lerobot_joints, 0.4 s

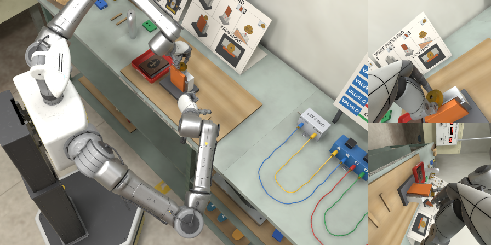R joints 32 55 -17 122 -102 55 113, 556 -134 192, 77 19 -61, -19 98 6, 70, tips 9 -8 134, 17 109 135, 7 47 80, -11 44 71. L joints 115 46 -108 104 -104 66 -79, 612 84 170, 0 1 -100, -96 -27 0, 13, tips 15 -30 134, 16 -69 136, 7 -48 67, -11 -47 60. Torso joints 710. Base. Camera -17 -952 1677, 28 44 -85, 86 -51 2
{"right_j1.pos": 31.9, "right_j2.pos": 55.2, "right_j3.pos": -17.4, "right_j4.pos": 121.8, "right_j5.pos": -101.6, "right_j6.pos": 54.7, "right_j7.pos": 113.0, "right_grip.pos": 68, "right_thumb_x.pos": 9.0, "right_thumb_y.pos": -8.1, "right_thumb_z.pos": 133.6, "right_index_x.pos": 16.7, "right_index_y.pos": 109.3, "right_index_z.pos": 135.3, "right_middle_x.pos": 6.6, "right_middle_y.pos": 47.2, "right_middle_z.pos": 79.7, "right_ring_x.pos": -10.6, "right_ring_y.pos": 43.7, "right_ring_z.pos": 70.9, "left_j1.pos": 115.0, "left_j2.pos": 45.9, "left_j3.pos": -108.2, "left_j4.pos": 103.7, "left_j5.pos": -104.4, "left_j6.pos": 65.7, "left_j7.pos": -79.0, "left_grip.pos": 12, "left_thumb_x.pos": 15.2, "left_thumb_y.pos": -30.1, "left_thumb_z.pos": 134.1, "left_index_x.pos": 16.4, "left_index_y.pos": -69.4, "left_index_z.pos": 135.5, "left_middle_x.pos": 7.4, "left_middle_y.pos": -48.3, "left_middle_z.pos": 67.4, "left_ring_x.pos": -10.8, "left_ring_y.pos": -46.9, "left_ring_z.pos": 60.3, "t1.pos": 710.4, "forward.pos": 0.0, "left.pos": 0.0, "turn_left.pos": 0.0}

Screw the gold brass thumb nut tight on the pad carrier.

{"right_j1.pos": 31.9, "right_j2.pos": 55.3, "right_j3.pos": -17.3, "right_j4.pos": 121.9, "right_j5.pos": -101.6, "right_j6.pos": 54.7, "right_j7.pos": 113.1, "right_grip.pos": 67, "right_thumb_x.pos": 9.3, "right_thumb_y.pos": -7.9, "right_thumb_z.pos": 133.1, "right_index_x.pos": 16.6, "right_index_y.pos": 110.9, "right_index_z.pos": 135.4, "right_middle_x.pos": 6.6, "right_middle_y.pos": 47.1, "right_middle_z.pos": 79.4, "right_ring_x.pos": -10.6, "right_ring_y.pos": 43.9, "right_ring_z.pos": 70.6, "left_j1.pos": 108.2, "left_j2.pos": 57.8, "left_j3.pos": -106.5, "left_j4.pos": 103.8, "left_j5.pos": -95.7, "left_j6.pos": 37.2, "left_j7.pos": -135.8, "left_grip.pos": 0, "left_thumb_x.pos": 16.3, "left_thumb_y.pos": -49.4, "left_thumb_z.pos": 128.7, "left_index_x.pos": 19.6, "left_index_y.pos": -48.0, "left_index_z.pos": 128.7, "left_middle_x.pos": 7.3, "left_middle_y.pos": -48.3, "left_middle_z.pos": 67.4, "left_ring_x.pos": -10.8, "left_ring_y.pos": -47.0, "left_ring_z.pos": 60.3, "t1.pos": 710.5, "forward.pos": 0.0, "left.pos": 0.0, "turn_left.pos": 0.0}
